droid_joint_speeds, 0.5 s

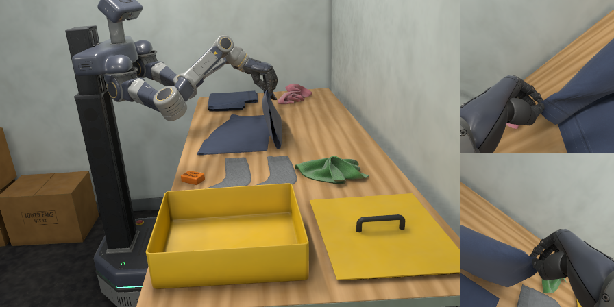R joints 42 88 -60 85 53 -78 35, 638 -224 245, 24 0 -97, 97 0 24, 0, tips 15 47 121, 23 58 126, 3 55 125, -12 50 122, -28 52 109. L joints -41 79 74 89 -42 -69 -46, 643 203 140, 24 0 -97, -97 0 -24, 0, tips 20 -49 121, 22 -60 126, 4 -46 121, -12 -49 122, -28 -51 109. Torso joints 473. Base. Camera 551 -1821 639, -5 93 -38, 100 2 -8

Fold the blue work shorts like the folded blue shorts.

[-0.16, 0.03, 0.00, -0.31, -0.02, 0.11, -0.13, 1.00, 0.000, 0.000, 0.000, 0.000, 0.000, 0.000, 0.000, 0.000, 0.000, 0.000, 0.000, 0.000, 0.000, 0.000, 0.000, 0.15, 0.04, -0.03, -0.31, -0.04, 0.12, 0.12, 1.00, 0.000, 0.000, 0.000, 0.000, 0.000, 0.000, 0.000, 0.000, 0.000, 0.000, 0.000, 0.000, 0.000, 0.000, 0.000, 0.000, -0.071, 0.000, 0.002]
